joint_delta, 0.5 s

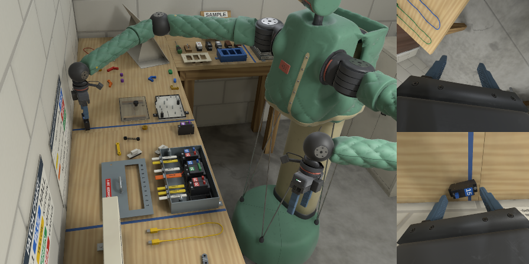R joints 86 55 -96 72 -89 80 -151, 902 -550 85, 0 1 -100, 21 98 0, 76. L joints 96 85 -94 127 -105 84 -39, 615 497 233, 27 13 -95, -95 -13 -29, 73. Torso joints 727. Base. Camera 1388 973 1137, -49 -63 -60, -82 58 5

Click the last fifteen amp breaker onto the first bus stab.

R483495499490496482496499 B500500500
